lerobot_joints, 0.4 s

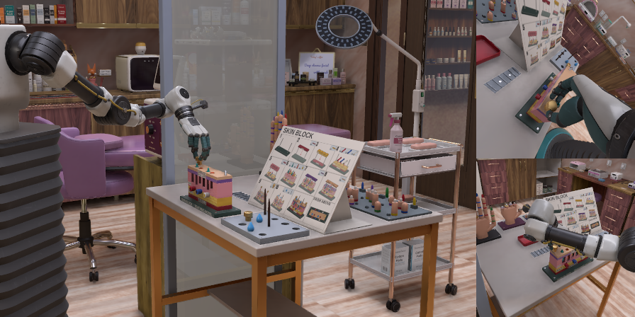R joints 51 5 41 -32 -104 107, 552 -387 162, 0 0 -100, -44 -90 0, 26, tips 16 25 125, 24 65 125, 6 66 125, -10 42 56, -22 41 51. Torso joints 438. Base. Camera -1437 -1454 588, 89 41 -19, 42 -91 0
{"j1.pos": 50.6, "j2.pos": 5.2, "j3.pos": 41.2, "j4.pos": -32.1, "j5.pos": -104.4, "j6.pos": 106.8, "grip.pos": 27, "thumb_x.pos": 16.1, "thumb_y.pos": 24.7, "thumb_z.pos": 124.8, "index_x.pos": 24.4, "index_y.pos": 65.1, "index_z.pos": 125.5, "middle_x.pos": 6.0, "middle_y.pos": 65.8, "middle_z.pos": 124.6, "ring_x.pos": -9.8, "ring_y.pos": 41.7, "ring_z.pos": 56.2, "little_x.pos": -21.7, "little_y.pos": 41.4, "little_z.pos": 51.3, "t1.pos": 438.0, "forward.pos": 0.0, "left.pos": 0.0, "turn_left.pos": 0.0}

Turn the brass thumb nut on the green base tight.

{"j1.pos": 35.3, "j2.pos": 6.8, "j3.pos": 68.5, "j4.pos": -29.8, "j5.pos": -92.5, "j6.pos": 70.3, "grip.pos": 36, "thumb_x.pos": 14.7, "thumb_y.pos": 21.5, "thumb_z.pos": 123.7, "index_x.pos": 23.4, "index_y.pos": 71.5, "index_z.pos": 125.4, "middle_x.pos": 6.0, "middle_y.pos": 70.8, "middle_z.pos": 125.6, "ring_x.pos": -9.8, "ring_y.pos": 40.7, "ring_z.pos": 62.2, "little_x.pos": -20.9, "little_y.pos": 39.5, "little_z.pos": 58.5, "t1.pos": 438.0, "forward.pos": 0.0, "left.pos": 0.0, "turn_left.pos": 0.0}
